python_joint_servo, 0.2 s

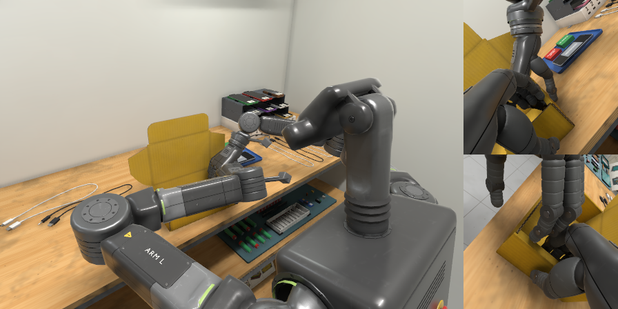R joints 107 39 -86 85 118 -69 -47, 556 -107 854, 0 1 -100, 1 100 1, 3, tips 16 41 123, 23 60 124, 3 58 124, -12 58 120, -27 62 108. L joints 110 19 -88 124 36 -82 86, 483 -76 894, 36 -17 -92, -83 39 -40, 58, tips 15 -10 125, 21 -83 125, 4 -84 125, -13 -83 121, -27 -86 109. Torso joints 134. Base. Camera -29 392 1384, 66 -59 -47, -66 -75 3
right.servo_j([1.875, 0.686, -1.499, 1.487, 2.068, -1.210, -0.819])
right.gripper.move(0.003)
right.move_thumb(0.016, 0.041, 0.123)
right.move_index(0.023, 0.060, 0.124)
right.move_middle(0.003, 0.058, 0.124)
right.move_ring(-0.012, 0.058, 0.120)
right.move_little(-0.027, 0.062, 0.108)
left.servo_j([1.916, 0.323, -1.537, 2.172, 0.636, -1.432, 1.495])
left.gripper.move(0.058)
left.move_thumb(0.015, -0.010, 0.125)
left.move_index(0.021, -0.083, 0.125)
left.move_middle(0.004, -0.084, 0.125)
left.move_ring(-0.013, -0.083, 0.121)
left.move_little(-0.027, -0.086, 0.109)
torso.move(0.134)
base.move(0.000, 0.000, 0.000)

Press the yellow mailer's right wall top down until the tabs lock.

right.servo_j([1.875, 0.685, -1.501, 1.488, 2.066, -1.212, -0.818])
right.gripper.move(0.000)
right.move_thumb(0.018, 0.079, 0.099)
right.move_index(0.020, 0.041, 0.116)
right.move_middle(0.004, 0.049, 0.120)
right.move_ring(-0.012, 0.055, 0.119)
right.move_little(-0.027, 0.062, 0.109)
left.servo_j([1.901, 0.326, -1.556, 2.179, 0.609, -1.429, 1.507])
left.move_index(0.021, -0.084, 0.125)
left.move_ring(-0.013, -0.083, 0.122)
